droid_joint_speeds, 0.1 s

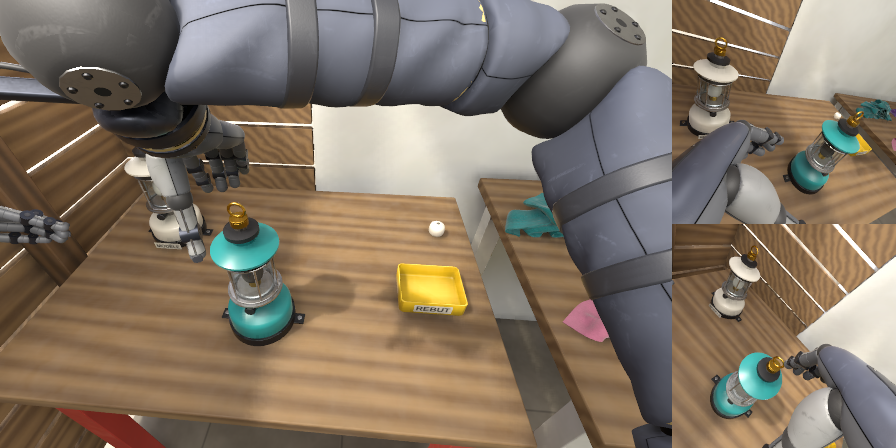R joints 115 5 -79 102 -100 102 -86, 432 86 1143, 0 0 -100, 100 0 0, 96, tips 15 -12 123, 21 106 124, 4 106 125, -13 107 122, -28 104 102. L joints 41 68 -21 81 127 -81 7, 501 358 1051, -31 -79 -53, -94 33 7, 96, tips 15 12 123, 21 -106 124, 4 -106 125, -13 -107 122, -28 -104 102. Torso joints 648. Base. Head -9 41. Camera 133 -13 1368, 75 -12 -66, -16 -99 0

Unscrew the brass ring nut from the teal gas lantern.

[-0.01, 0.00, -0.01, 0.01, -0.01, 0.00, 0.01, 0.00, 0.000, 0.000, 0.000, 0.000, 0.000, 0.000, 0.000, 0.000, 0.000, 0.000, 0.000, 0.000, 0.000, 0.000, 0.000, 0.28, -0.72, -0.75, -0.70, 0.62, 0.17, -0.43, 0.00, 0.000, 0.000, 0.000, 0.000, 0.000, 0.000, 0.000, 0.000, 0.000, 0.000, 0.000, 0.000, 0.000, 0.000, 0.000, 0.006, 0.000, 0.000, 0.00, 0.00, 0.00]
